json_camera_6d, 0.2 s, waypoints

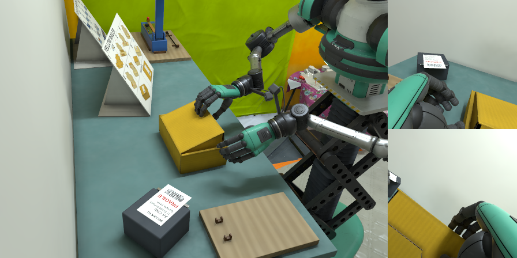R 43 -42 1113, -59 80 11, -60 -35 -72, 40, tips 14 21 124, 21 77 125, 4 76 125, -13 75 122, -28 75 109. L 90 45 985, -73 31 60, 53 -29 80, 26, tips 15 -27 124, 21 -68 126, 4 -67 125, -12 -67 122, -28 -69 109. Base. Camera 689, 4 -83 -56
{"right": {"position": [0.043, -0.042, 1.113], "rotation": [0.533, 0.489, -0.690, -0.604, -0.352, -0.716], "gripper": 0.040, "thumb": [0.014, 0.021, 0.124], "index": [0.021, 0.077, 0.125], "middle": [0.004, 0.076, 0.125], "ring": [-0.013, 0.075, 0.122], "little": [-0.028, 0.075, 0.109]}, "left": {"position": [0.090, 0.045, 0.985], "rotation": [-0.426, -0.903, -0.051, 0.530, -0.294, 0.795], "gripper": 0.026, "thumb": [0.015, -0.027, 0.124], "index": [0.021, -0.068, 0.126], "middle": [0.004, -0.067, 0.125], "ring": [-0.012, -0.067, 0.122], "little": [-0.028, -0.069, 0.109]}, "base": [0.000, 0.000, 0.000]}

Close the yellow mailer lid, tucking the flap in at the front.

{"right": {"position": [0.043, -0.041, 1.114], "rotation": [0.529, 0.490, -0.693, -0.617, -0.338, -0.711], "gripper": 0.025, "thumb": [0.014, 0.024, 0.124], "index": [0.021, 0.075, 0.125], "middle": [0.004, 0.075, 0.125], "ring": [-0.013, 0.075, 0.122], "little": [-0.027, 0.076, 0.109]}, "left": {"position": [0.090, 0.045, 0.986], "rotation": [-0.426, -0.903, -0.051, 0.530, -0.295, 0.795], "gripper": 0.026, "thumb": [0.016, -0.027, 0.124], "index": [0.021, -0.067, 0.126], "middle": [0.004, -0.067, 0.125], "ring": [-0.012, -0.067, 0.121], "little": [-0.028, -0.069, 0.109]}, "base": [0.000, 0.000, 0.000]}
